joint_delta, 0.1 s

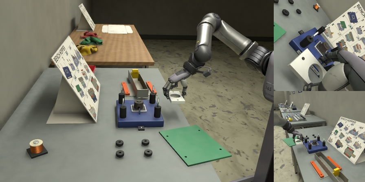R joints 135 39 46 112 -101 -62 87, 527 -127 90, 0 0 -100, 96 -29 0, 50, tips 13 8 105, 20 71 105, 5 71 105, -8 36 47. Torso joints 634. Base. Camera 1077 739 522, -37 -85 -38, -92 38 4

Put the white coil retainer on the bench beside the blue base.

R451490472521426531572485t501519497i499491499m500490498r500500500 B500500500
